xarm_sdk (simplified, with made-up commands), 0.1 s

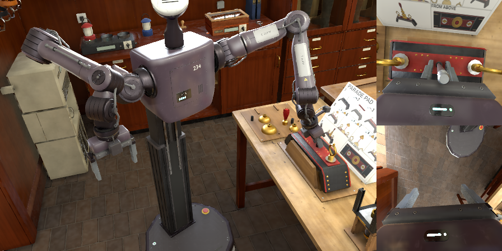R 284 -394 408, 0 0 -100, 0 100 0, 110. L 413 468 133, 17 39 -91, 92 -39 0, 30. Base. Camera 1049 -622 1061, -69 45 -57, 59 81 -7
right.set_servo_cartesian([284.2, -393.9, 407.7, 179.9, -0.1, -180.0])
right.set_gripper_position(850)
left.set_servo_cartesian([413.1, 467.8, 133.1, -180.0, -25.0, 66.9])
left.set_gripper_position(230)
base.move(0.0, 0.0, 0.0)

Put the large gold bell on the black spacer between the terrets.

right.set_servo_cartesian([284.2, -394.0, 407.6, 179.9, -0.1, -180.0])
left.set_servo_cartesian([412.6, 467.8, 150.4, -180.0, -25.0, 66.9])
base.move(-0.1, 0.1, 0.0)
